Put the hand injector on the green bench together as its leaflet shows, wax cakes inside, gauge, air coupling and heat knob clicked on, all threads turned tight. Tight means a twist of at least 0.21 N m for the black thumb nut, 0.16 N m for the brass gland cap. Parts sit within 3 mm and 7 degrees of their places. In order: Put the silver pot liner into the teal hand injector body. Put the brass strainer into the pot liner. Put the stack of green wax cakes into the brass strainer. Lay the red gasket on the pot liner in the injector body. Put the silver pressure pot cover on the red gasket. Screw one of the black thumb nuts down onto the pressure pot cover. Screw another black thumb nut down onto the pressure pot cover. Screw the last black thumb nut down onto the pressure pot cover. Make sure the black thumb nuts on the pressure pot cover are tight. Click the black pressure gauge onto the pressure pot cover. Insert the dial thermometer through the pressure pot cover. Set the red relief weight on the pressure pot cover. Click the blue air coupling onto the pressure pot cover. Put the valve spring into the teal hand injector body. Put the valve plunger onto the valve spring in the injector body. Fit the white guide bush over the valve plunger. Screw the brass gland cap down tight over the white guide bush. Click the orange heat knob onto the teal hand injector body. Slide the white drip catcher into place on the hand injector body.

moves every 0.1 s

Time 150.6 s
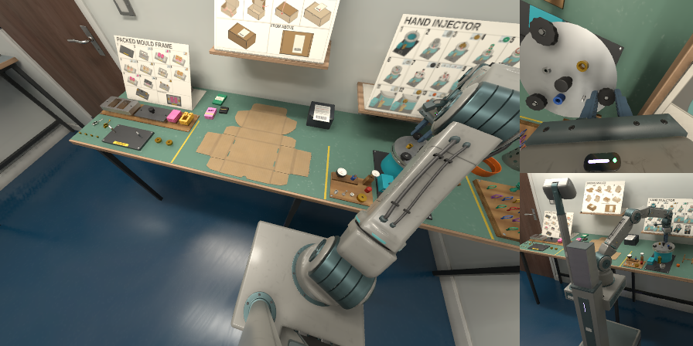C558 R656630372500600500488500599030e595553311

R500499499500554500500
R500499499500554500500
R500499499499554500500
R500499499499554500500
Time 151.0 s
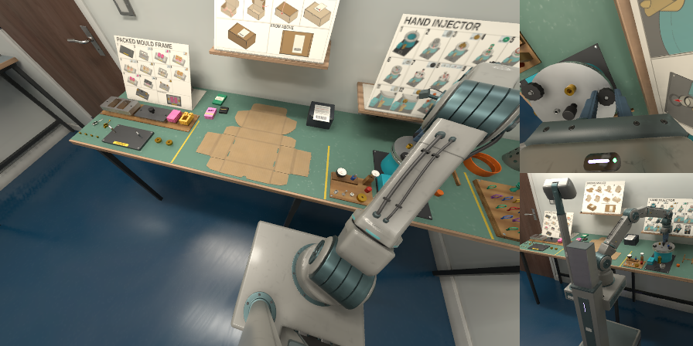C558 R656630372500600500563500578030e592554314

R500499499500554500500
R499499499500554500500
R499499499500554500500e491503511
R499500499500554500500
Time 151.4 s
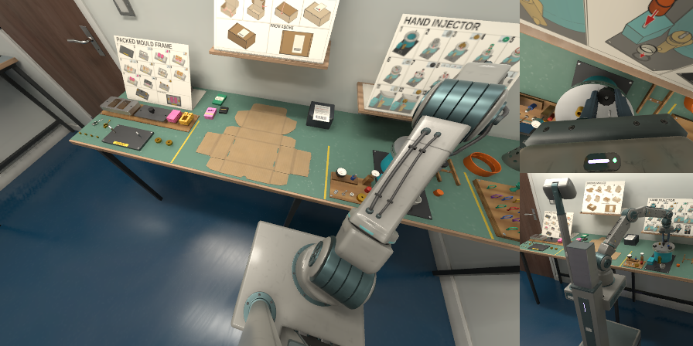C558 R656630372500600500600500509029e588555318

R499500499499554500500
R499500499499554501500
R499500499500554501500
R499500499500554500500
